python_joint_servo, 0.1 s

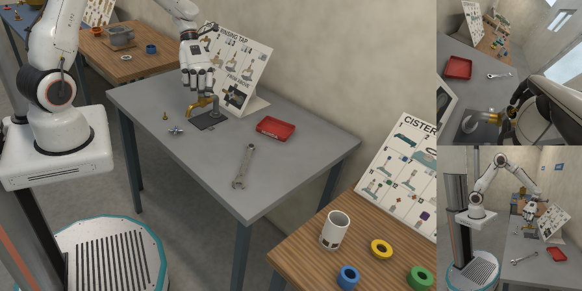R joints -32 26 102 -61 92 110, 540 140 974, 1 -3 -100, -1 -100 3, 25, tips 24 34 155, 24 99 156, 9 62 106, -14 57 94, -30 56 84. Torso joints 561. Base. Camera 223 -875 1570, 28 73 -62, 94 -33 4
arm.servo_j([-0.552, 0.450, 1.786, -1.062, 1.608, 1.925])
arm.gripper.move(0.025)
arm.move_thumb(0.024, 0.034, 0.155)
arm.move_index(0.024, 0.099, 0.156)
arm.move_middle(0.009, 0.062, 0.106)
arm.move_ring(-0.014, 0.057, 0.094)
arm.move_little(-0.030, 0.056, 0.084)
torso.move(0.561)
base.move(0.000, 0.000, 0.000)

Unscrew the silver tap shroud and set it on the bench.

arm.servo_j([-0.492, 0.581, 1.581, -0.985, 1.894, 2.033])
arm.gripper.move(0.024)
arm.move_thumb(0.024, 0.035, 0.155)
arm.move_index(0.023, 0.099, 0.156)
arm.move_middle(0.009, 0.061, 0.106)
